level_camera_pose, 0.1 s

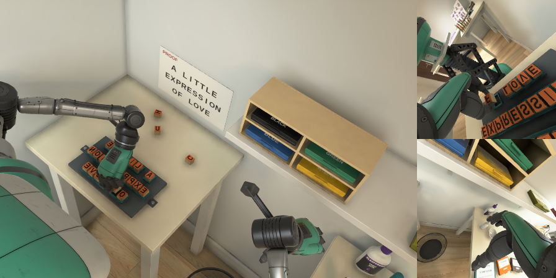R 277 787 354, 0 100 0, 88 0 47, 96, tips 15 -12 123, 21 106 124, 4 106 125, -13 107 122, -28 104 102. L -139 1001 612, 16 98 -13, 61 0 79, 10, tips 16 -29 124, 16 -63 125, 7 -45 63, -10 -42 56, -22 -42 51. Base. Camera 1060, 10 77 63, 99 -13 0
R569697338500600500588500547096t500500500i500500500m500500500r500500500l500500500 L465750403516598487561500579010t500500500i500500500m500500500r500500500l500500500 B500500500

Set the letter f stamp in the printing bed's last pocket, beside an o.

L465752403516598487561500579000t501487496i502512496l501501501
